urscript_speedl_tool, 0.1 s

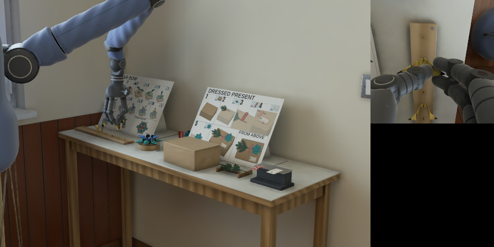R -317 543 2470, -5 100 -4, -74 -6 -68, 0, tips 0 -10 177, 15 10 178, -15 10 178. Base. Camera 645, 0 22 98, 100 -1 0

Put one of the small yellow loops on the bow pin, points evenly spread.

speedl(in_tool([0.190, -0.036, -0.094, 0.01, -0.04, 0.64]), a=5)
rq_move(255)
set_thumb([0.000, 0.000, 0.000])
set_index([0.000, 0.000, 0.000])
set_middle([0.000, 0.000, 0.000])
set_base([0.000, 0.000, 0.00])
